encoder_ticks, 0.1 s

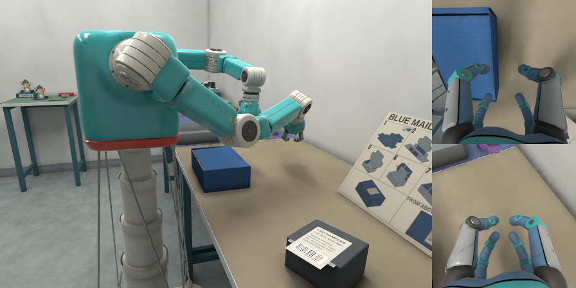R joints 52 -5 -9 57 38 -69 95, 606 46 928, 31 63 -71, 42 -76 -50, 29, tips 0 -21 123, 21 0 123, 0 21 123, -21 0 123. L joints 86 24 -82 91 92 -81 -53, 400 14 950, -7 0 -100, 72 69 -5, 66, tips 0 40 123, 40 0 123, 0 -40 123, -39 0 123. Torso joints 494. Base. Camera 10 -933 1229, 26 92 -29, 96 -27 0
2640,1993,1945,2702,2478,1258,3134,29,0,-21,123,21,0,123,0,21,123,-21,0,123,3031,2325,1110,3087,3093,1129,1445,66,0,40,123,40,0,123,0,-40,123,-39,0,123,494,0,0,2048

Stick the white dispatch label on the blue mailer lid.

2536,2025,1946,2876,2480,1190,3158,29,0,-22,123,21,0,124,0,22,123,-21,0,123,3031,2325,1110,3089,3093,1129,1446,67,0,40,123,39,0,123,0,-39,124,-40,0,123,494,0,0,2048
